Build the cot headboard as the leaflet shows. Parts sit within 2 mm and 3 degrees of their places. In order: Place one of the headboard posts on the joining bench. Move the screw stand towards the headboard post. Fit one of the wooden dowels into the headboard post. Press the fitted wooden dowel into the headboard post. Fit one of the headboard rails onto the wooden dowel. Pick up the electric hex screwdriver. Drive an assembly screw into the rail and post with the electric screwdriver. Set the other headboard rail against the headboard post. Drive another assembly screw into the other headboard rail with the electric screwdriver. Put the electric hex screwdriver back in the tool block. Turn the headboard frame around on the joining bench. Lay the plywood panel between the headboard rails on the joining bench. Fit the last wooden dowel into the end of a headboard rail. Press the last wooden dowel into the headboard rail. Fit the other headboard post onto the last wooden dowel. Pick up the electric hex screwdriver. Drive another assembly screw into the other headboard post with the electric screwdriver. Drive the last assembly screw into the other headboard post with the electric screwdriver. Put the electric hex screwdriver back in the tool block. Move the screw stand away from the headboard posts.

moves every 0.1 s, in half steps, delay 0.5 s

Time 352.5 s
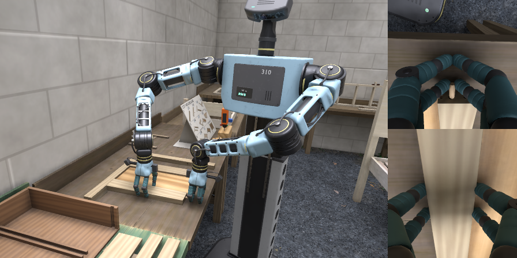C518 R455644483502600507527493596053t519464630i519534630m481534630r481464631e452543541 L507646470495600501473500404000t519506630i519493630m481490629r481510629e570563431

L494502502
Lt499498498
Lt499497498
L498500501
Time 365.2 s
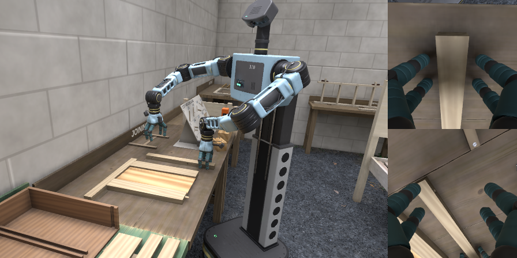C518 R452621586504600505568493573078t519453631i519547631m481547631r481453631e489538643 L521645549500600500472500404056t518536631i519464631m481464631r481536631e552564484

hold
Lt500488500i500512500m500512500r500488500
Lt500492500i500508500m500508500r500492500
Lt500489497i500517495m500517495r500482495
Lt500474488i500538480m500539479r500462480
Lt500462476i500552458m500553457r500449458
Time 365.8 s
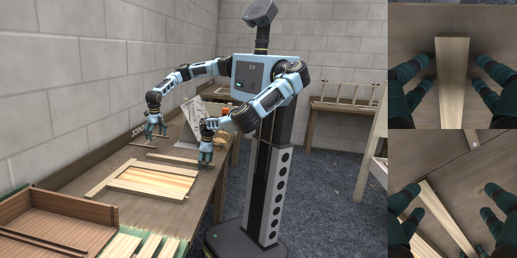C518 R452621586505600505568493573078t519453631i519547631m481547631r481453631e489538643 L521646549500600500472500404053t518534631i519466631m481466631r481535631e553564485

Lt500461474i500553454m500553453r500448454
Lt500462475m500553453r500449455
Lt500463476r500449456
hold
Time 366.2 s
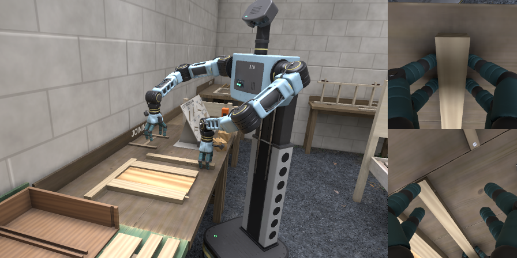C518 R452621586505600505568493573078t519453631i519547631m481547631r481453631e489538643 L521646549500600500472500404029t518522631i519477631m481477631r481522631e553564485

hold
L503486499
L503462499
L503440499
L502428501
L503434499
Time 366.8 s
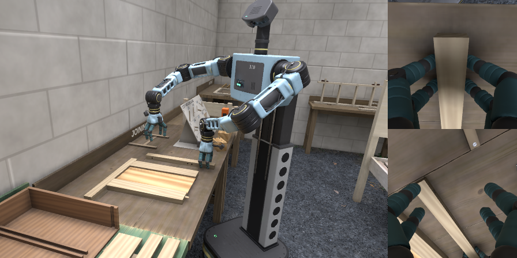C518 R452621586505600505568493573078t519453631i519547631m481547631r481453631e489538643 L521646549500600500472500404026t518520630i519478631m481478631r481520630e553564485

L503458499
hold
hold
hold
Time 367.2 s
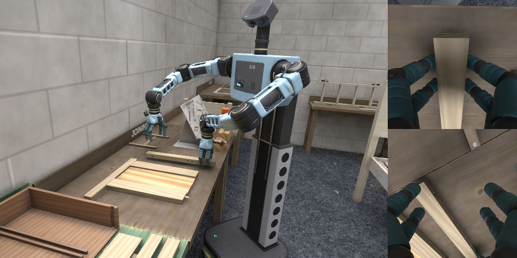C518 R452622586505600505568493573078t519453631i519547631m481547631r481453631e489538643 L521640549500600500472500404026t518520629i519478631m481478631r481520630e552563483

hold
R530468487500494500500t500495500i500505500m500505500r500495500 L485470481502520501500
R556436476500486500500 L466444461502540501500
R578412465500480500500 L450422446501554503500
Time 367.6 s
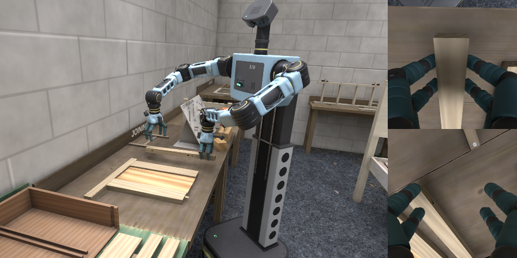C518 R452621586505600505568493573078t519453631i519547631m481547631r481453631e489538643 L521633549500600500472500404026t518520629i519478631m481478631r481520630e551560481

R586404462500478500500i500502500 L445416441501558503500
R589402461501478498500 L444414440501560503500
R589400461501478498500 L444414440502560501500e491434466
R589400462501478498500 L444412440502562501500
R589400462501478498500 L444412440501562503500
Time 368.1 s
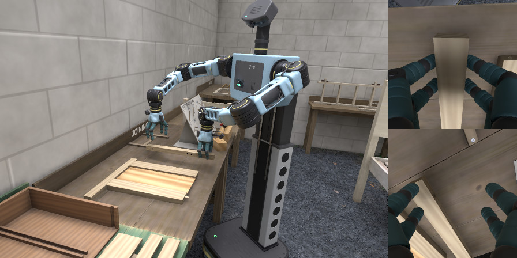C518 R457616583504600505565494576086t519449631i519551631m481550631r481449631e489536645 L518628546501600500460501408026t518520629i519478631m481478631r481520630e550555477

R591402462501476498500 L444412440501562503500
R585406464501478498500e482472470 L447416442501558503500
R564432473503484499500 L463438460502542501500
R537460486 L481466476
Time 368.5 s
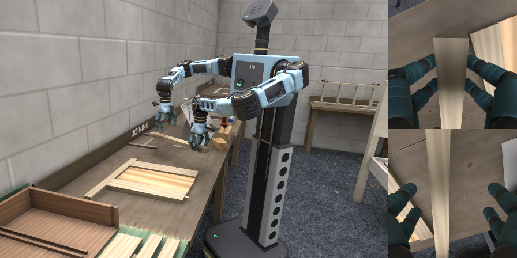C518 R471600577503600505555494583088t519448631i519552631m481551631r481448631e490532647 L509615536501600501432501426026t518520629i519478631m481478631r481520630e548545472

R517484493501496498500 Lt500464478i500553453m500553452
hold
hold
hold
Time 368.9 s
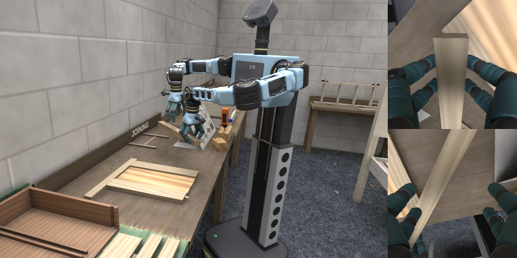C518 R484585571502600506545494589088t519448631i519552631m481551631r481448631e488528644 L499601527500600501412501453026t518520629i519478631m481478631r481520630e548536468

B502502501
B509508505
L502498496504500502500 B519517509
B528525514
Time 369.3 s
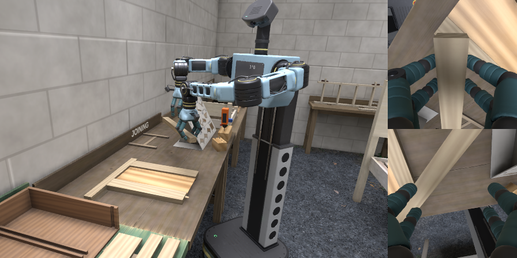C518 R487582570503600507542493590088t519448631i519552631m481551631r481448631e487528643 L497599525501600501409501459026t518520629i519478631m481478631r481520630e548536468

B536532518
B542537521
B545540523
B545541524
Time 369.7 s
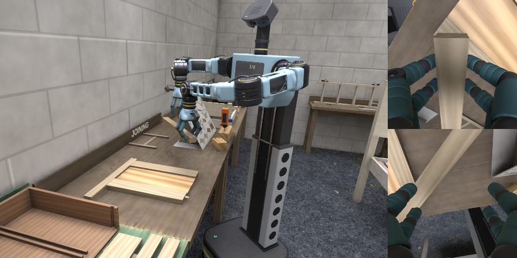C518 R486582568503600506542493591088t519448631i519552631m481551631r481448631e486528640 L497598524500600500409501459026t518520629i519478631m481478631r481520630e548536466

B544540523
B541537521
B535532518
B528526515
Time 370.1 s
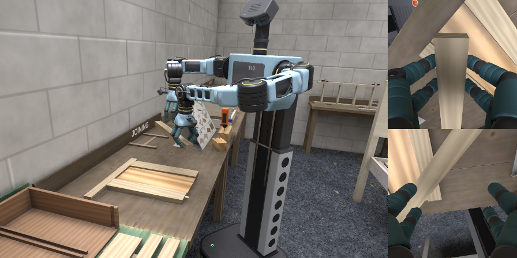C518 R478582538503600507536493593088t519448631i519552631m481551631r481448631e472528607 L492599494500600502412501453026t518520629i519478631m481478631r481520630e547536437

B520518510
B510509505
hold
R501498511
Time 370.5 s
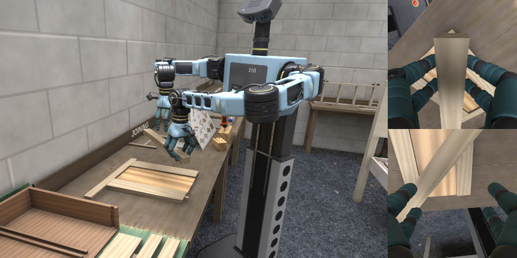C518 R473582510502600507530493595088t519448631i519552631m481551631r481448631e464528583 L489599467500600502415501448026t518520629i519478631m481478631r481520630e547536417

hold
hold
hold
hold
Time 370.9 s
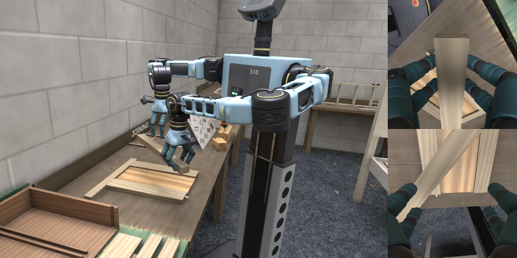C518 R471582493502600508527492596088t519448631i519552631m481551631r481448631e459528567 L489599451500600502417501445026t518520629i519478631m481478631r481520630e548536403

L504498501
hold
hold
hold
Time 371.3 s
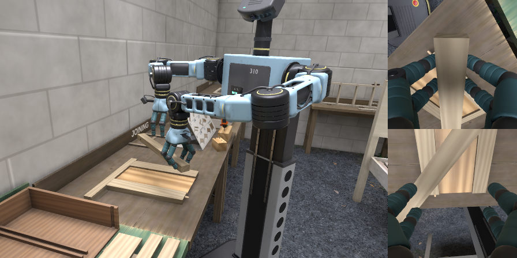C518 R471582496502600507527493596088t519448631i519552631m481551631r481448631e460528567 L489599453500600501417501445026t518520629i519478631m481478631r481520630e548536404

hold
R500504493499500502500 L504502498502504501500
R492530468491500511500 L512526497502520501500
R479562441481502521500 L524552495502538501500
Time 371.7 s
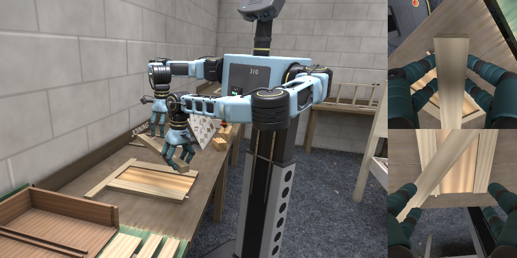C518 R471582495502600507527493596088t519448631i519552631m481551631r481448631e460528567 L489599452500600502417501445026t518520629i519478631m481478631r481520630e548536404

R468588423475502529500 L530574493502552501500
R462604421473502535500 L532582492502558501500
R457616442475498536500 L533586490502562501500
R456626466480498533500 L533586493502562501500
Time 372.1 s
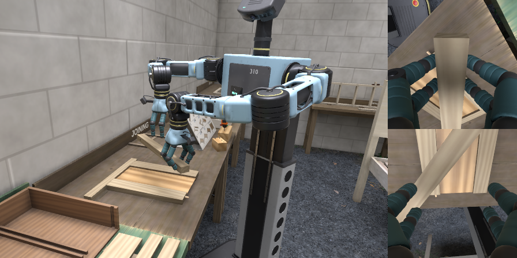C518 R471582495502600507527493596088t519448631i519552631m481551631r481448631e459528567 L489599452500600502416501445026t518520629i519478631m481478631r481520630e548536404

R459632491493496515500 L533586493503562502500
R464636508509498492500 L533586493503562502500t500464479i500553452m500553451r500450457
R468634516524498468500 L533590493502560501500
R474626518532500454500 L529594492502554501500e505530509
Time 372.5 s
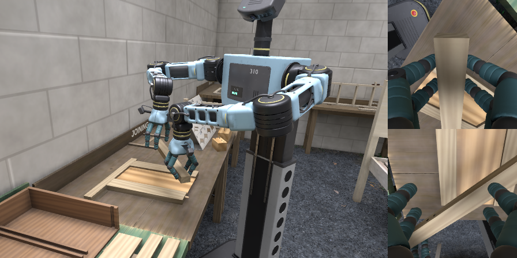C518 R466594484489599497529506596088t519448631i519552631m481551631r481448631e458533561 L492609451500600502406501467026t518520629i519478631m481478631r481520630e551540403

R485588513525502461500 L521594496502538501500
L514588498502522501500
R502516504505500491500 L508562499502510501500
R503502502
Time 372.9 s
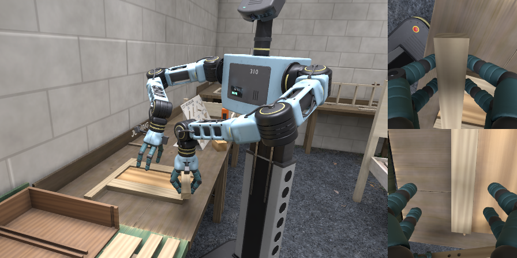C518 R458617481482598493527512596088t519448631i519552631m481551631r481448631e459542556 L498625450501600502400500506026t518520629i519478630m481478631r481520630e554547403

L504510501
hold
hold
hold
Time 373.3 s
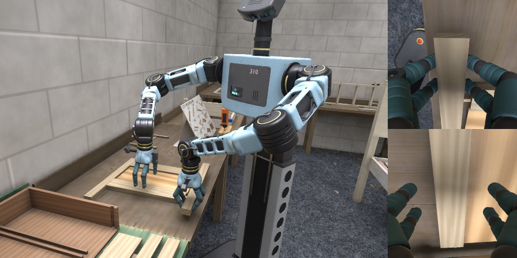C518 R455631483500600506528494596088t519448631i519552631m481551631r481448631e460546550 L500639449501600502403501526026t518520629i519478630m481478631r481520630e554551405

L496504502
L493510502
L490514503
L492514501
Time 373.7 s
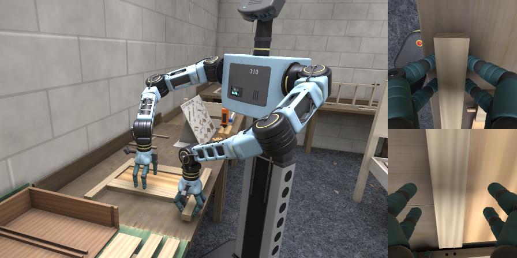C518 R455632483502600507527493596088t519448631i519552631m481551631r481448631e460546550 L501643449501600502404500528026t518520629i519478630m481478631r481520630e554553406

hold
hold
L503500500
hold
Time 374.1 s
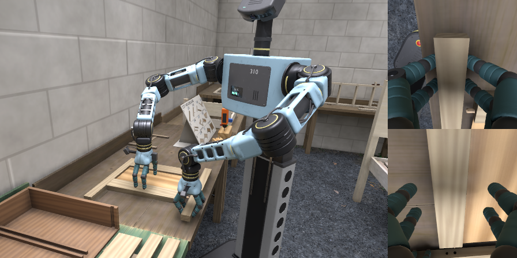C518 R455632483502600507527493596088t519448631i519552631m481551631r481448631e460546550 L500644449501600502404500528026t518520629i519478630m481478631r481520630e554554407

hold
hold
R503522500 L499500502501502498500
R503542500e503514482 L496500502
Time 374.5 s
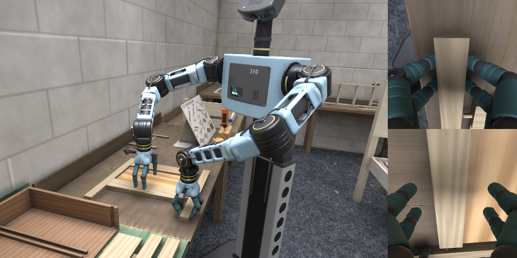C518 R455632483502600507527493596088t519448631i519552631m481551631r481448631e460546550 L499646450501600502404500528026t518520629i519478630m481478631r481520630e553555408

R504558501 L495500504
R503558502500502500500 L496500502
R503548502
R502534501 L499500502
R502520501 L499500502
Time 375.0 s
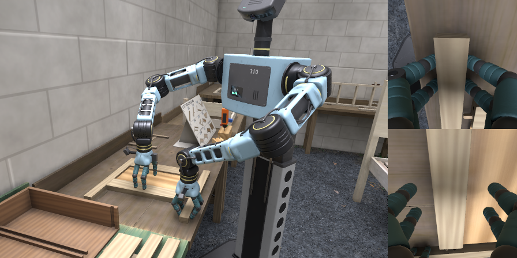C518 R455633483502600507527493596088t519448631i519552631m481551631r481448631e460547550 L499646450501600502404500528026t518520629i519478630m481478631r481520630e553555408

L498498503
hold
L499498502
L499498502
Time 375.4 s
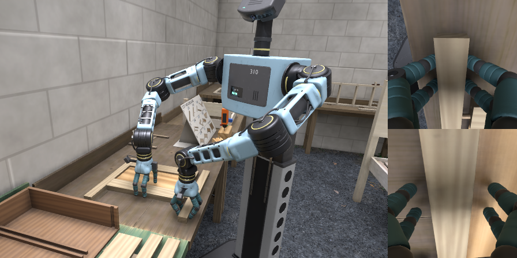C518 R455642483502600507528493596088t519448631i519552631m481551631r481448631e461550547 L498646450501600502404501528026t518520629i519478630m481478631r481520630e552555409

Rm500501500
L496500502
hold
L496500502
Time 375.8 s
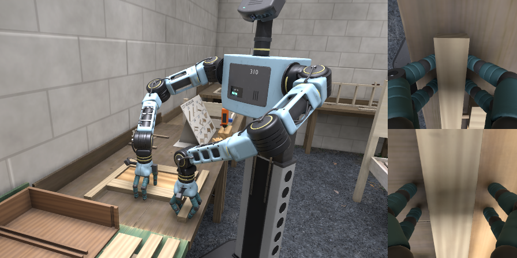C518 R455644483502600507528493596088t519448631i519552631m481551631r481448631e461551546 L497646450501600502404501528026t518520629i519478630m481478631r481520630e551555410

Lt500464480m500553450r500450458
hold
hold
Rt500507500i500493500m500493500r500506500 Lt500472486i500545468m500546466r500457472
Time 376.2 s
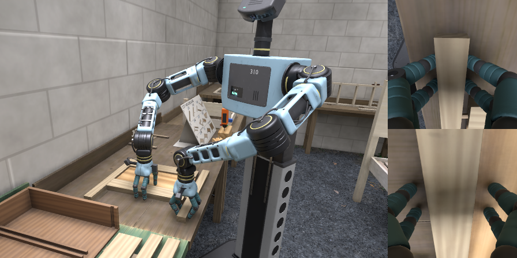C518 R455644483502600507528493596088t519448631i519552631m481552631r481448631e461551546 L497646450502600502404501529026t518520629i519478630m481478631r481520630e551555410

Rt500513500i500487500m500487500r500512500 Lt500490497i500519493m500519493r500483494
Rt500513500m500487500r500512500 Lt500501500i500499500m500499500r500501500
Rt500512500i500487500m500487500r500512500 Lt500503500i500497500m500497500r500503500
Rt500510500i500488500m500487500r500512500 Lt500505500i500495500m500496500r500505500
Rt500501500i500498500m500498500r500501500 Lt500518501i500483500m500483500r500519500
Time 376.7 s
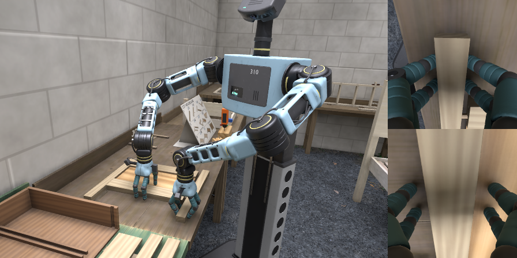C518 R455644483502600507528493596088t519448631i519552631m481552631r481448631e461551546 L496646450502600502404501529026t518521630i519478630m481478631r481520630e551555410

Rt500513498i500481498m500481498r500519497 L502500501499500502500t500525501i500472499m500472499r500526500
Rt500531491i500457485m500457485r500544484 Li500477500m500478500r500521501
Rt500545480i500440465m500440465r500560464 Lt501515500i500488500m500489500r500512500
R503502502t500544480i500441464m500441464r500559463 Lt501505500i500498500m500498500
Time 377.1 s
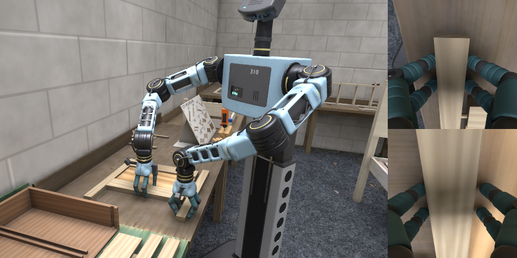C518 R455644483502600507528493596062t519462631i519540631m481540631r481461631e461551546 L496646450502600502404501529033t518523630i519475631m481474631r481523630e551555410

L503492500500498500500t500501500
L506464502500494500500t500498500
Rt499542481i500441463m500441463 L509434505502484501500
L518426509502466504500
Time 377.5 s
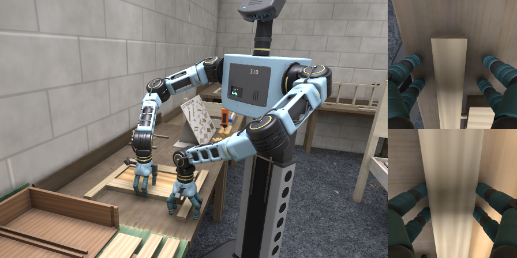C518 R455644483502600507528492596053t519466630i519535631m481535631r481466631e461551546 L496646450501600502404500529082t518548631i519451631m481451631r481546631e551555410

L526436515502446504500
L532450517502432504500
L535458520502424504500e524492475
L537466521504422505500
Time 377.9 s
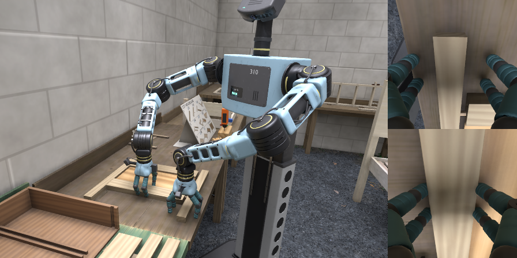C518 R455644483502600508528492596053t519466630i519535631m481535631r481466631e461551546 L497642451501600502403500525081t519549631i519451631m481451631r481548631e552553408

L539474522502422507500
L539484522504420505500
L539492522504420505500
L539500525504420505500
